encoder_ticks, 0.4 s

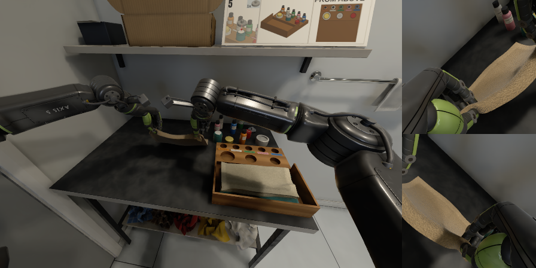R joints 101 6 -84 83 67 -80 67, 533 94 135, 0 6 -100, 98 21 1, 1, tips 16 45 122, 20 61 126, 4 61 125, -12 55 122, -27 57 109. L joints 123 59 -113 101 -87 58 -150, 530 263 135, 0 -7 -100, -97 24 -1, 0, tips 18 -45 122, 22 -60 126, 4 -60 125, -13 -54 122, -28 -56 109. Torso joints 238. Base. Head 8 35. Camera 109 14 444, 81 11 -58, 14 -99 0
3203,2120,1091,2987,2815,1141,2813,1,16,45,122,20,61,126,4,61,125,-12,55,122,-27,57,109,3452,2724,761,3201,1056,2703,344,0,18,-45,122,22,-60,126,4,-60,125,-13,-54,122,-28,-56,109,238,0,0,2048,2140,2451

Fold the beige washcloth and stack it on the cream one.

3271,2136,1152,3005,2881,1064,2796,0,19,66,111,20,44,119,5,52,121,-12,55,122,-27,57,109,3531,2716,812,3207,1117,2812,354,0,19,-66,111,20,-41,119,5,-52,121,-13,-54,122,-28,-55,109,238,0,0,2048,2139,2453
